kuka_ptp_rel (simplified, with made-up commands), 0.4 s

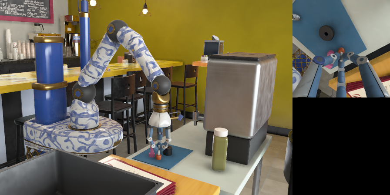R joints -8 27 -19 109 11 46 53, 491 -52 787, 0 0 -100, 36 -93 0, 7, tips 0 -12 147, 10 6 147, -10 6 147. Torso joints 394. Base. Camera 962 -1025 1215, -47 86 -21, 87 49 2

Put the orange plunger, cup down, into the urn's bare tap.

GRIP(0.0)
SET_thumb({thumb_x 0.0, thumb_y 5.5, thumb_z -3.3})
SET_index({index_x -9.0, index_y -4.3, index_z -5.2})
SET_middle({middle_x 8.9, middle_y -5.3, middle_z -5.1})
